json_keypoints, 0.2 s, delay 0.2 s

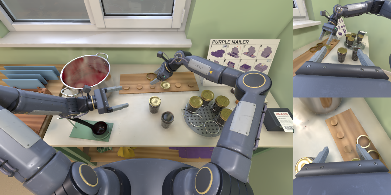R 637 -47 133, 19 57 -80, 95 -32 0, 86. L 437 113 214, 36 -92 -15, -93 -36 0, 96. Base. Head 0 54. Camera 46 0 755, 58 0 -82, 0 -100 0
{"right": {"points": [614.6, -116.4, 228.7, 586.9, -30.7, 133.4, 687.2, -64.1, 132.8]}, "left": {"points": [393.5, 224.0, 232.1, 382.4, 92.3, 214.0, 490.7, 134.5, 214.1]}, "base": [0.0, 0.0, 0.000], "head": [-0.001, 0.951]}

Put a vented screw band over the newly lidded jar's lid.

{"right": {"points": [681.1, -105.1, 181.4, 688.4, -16.1, 85.4, 768.6, -85.0, 85.9]}, "left": {"points": [393.7, 224.2, 231.9, 382.5, 92.6, 213.9, 490.9, 134.8, 213.9]}, "head": [0.002, 0.950]}
